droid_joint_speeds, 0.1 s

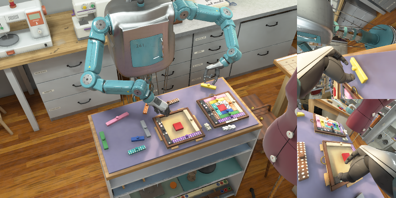R joints 51 29 -59 98 54 -62 15, 479 -45 79, -11 11 -99, 72 69 0, 22, tips 15 21 124, 15 73 125, 6 43 74. L joints -2 73 -15 103 117 -70 -141, 321 330 54, 40 -36 -85, 67 75 0, 22, tips 15 -21 125, 15 -73 125, 7 -43 74. Torso joints 369. Base. Camera 1480 -440 1293, -67 21 -71, 34 94 -3

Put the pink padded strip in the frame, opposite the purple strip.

[-0.01, 0.41, -0.06, 0.35, 0.22, 0.04, -0.67, 0.77, 0.000, 0.000, 0.000, 0.000, 0.000, 0.000, 0.000, 0.000, 0.000, 0.00, 0.00, 0.00, 0.00, 0.00, 0.00, 0.00, 0.77, 0.000, 0.000, 0.000, 0.000, 0.000, 0.000, 0.000, 0.000, 0.000, 0.000, 0.000, 0.000, 0.00]
